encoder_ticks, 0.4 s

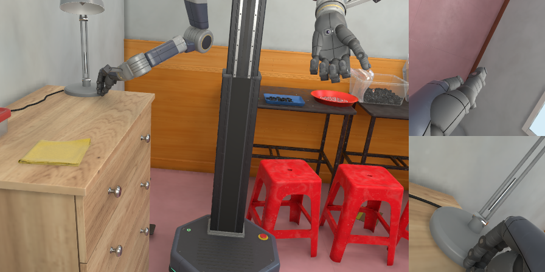R joints 8 -18 29 87 -56 -80 111, 105 -534 968, -21 -39 -89, -60 -67 44, 0, tips 15 40 124, 24 49 125, 6 49 125, -10 41 61, -21 40 55. L joints -41 90 108 72 140 37 -93, 750 134 1276, 94 -33 2, -12 -27 96, 0, tips 65 -96 79, 23 -80 105, 5 -84 111, -13 -78 106, -32 -69 91. Torso joints 837. Camera 1514 -71 1371, -93 -4 -36, -7 100 6
2141,1849,2382,3042,1411,1140,3315,0,15,40,124,24,49,125,6,49,125,-10,41,61,-21,40,55,1584,3073,3271,2862,3640,2474,991,0,65,-96,79,23,-80,105,5,-84,111,-13,-78,106,-32,-69,91,837

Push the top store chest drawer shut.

2127,1823,2288,3115,1426,1037,3325,18,15,25,125,25,67,127,6,62,126,-10,41,63,-21,39,58,1584,3073,3271,2863,3641,2476,990,0,64,-96,79,23,-80,105,5,-84,111,-13,-77,105,-32,-69,91,837
